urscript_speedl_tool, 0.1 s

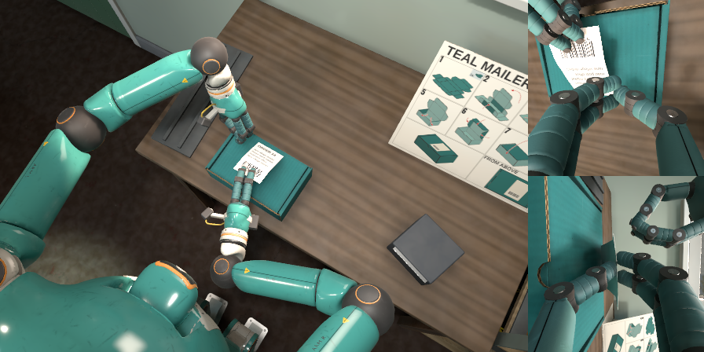R -115 923 303, 16 17 97, 7 -99 16, 0, tips 0 -7 145, 12 8 146, -12 7 146. L -131 895 394, 13 95 -30, -74 30 61, 0, tips 0 6 145, 12 -3 146, -12 -3 146. Base. Camera 1042, -8 95 31, 100 8 0

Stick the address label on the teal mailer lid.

speedl(in_tool([0.001, 0.004, 0.000, 0.00, 0.00, 0.00]), a=5) # right
rq_move(253) # right
set_thumb([0.000, -0.014, 0.001]) # right
set_index([0.000, 0.018, 0.000]) # right
set_middle([0.000, 0.017, 0.001]) # right
speedl(in_tool([-0.023, -0.080, 0.068, 0.00, 0.00, 0.00]), a=5) # left
rq_move(255) # left
set_thumb([0.000, 0.000, 0.000]) # left
set_index([0.000, 0.000, 0.000]) # left
set_middle([0.000, 0.000, 0.000]) # left
set_base([0.000, 0.000, 0.00])
